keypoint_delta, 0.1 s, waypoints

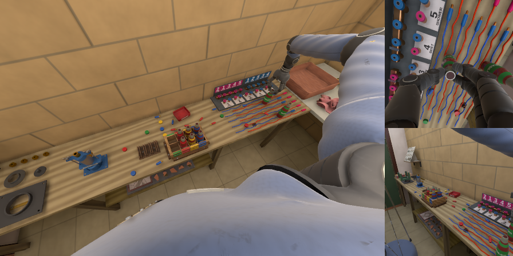R 637 758 847, 0 100 0, 60 0 -80, 14, tips 0 -19 176, 15 17 178, -15 19 178. Base. Head -15 57. Camera 1726, 0 84 54, 100 1 0

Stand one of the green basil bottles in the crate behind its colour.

R500480499507500490491500512t500517492i500487495m500486495 B500501500 E501500
